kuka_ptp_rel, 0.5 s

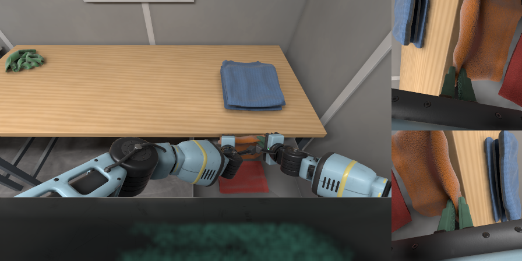R joints 45 48 -76 88 -11 -29 -1, 535 -270 798, 81 18 -56, 57 0 82, 8. L joints 66 -16 -117 48 9 -53 23, 529 -132 795, 81 -14 -57, -58 -1 -82, 8. Torso joints 516. Base. Head 0 52. Camera 88 0 1434, 62 0 -79, 0 -100 0

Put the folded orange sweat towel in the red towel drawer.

R: PTP_REL {A1 -1.50, A2 2.86, A3 -0.42, A4 5.56, A5 0.99, A6 -2.86, A7 -0.31}
R: GRIP(4.4)
L: PTP_REL {A1 0.60, A2 2.53, A3 0.65, A4 8.44, A5 0.09, A6 -5.08, A7 0.25}
L: GRIP(5.1)
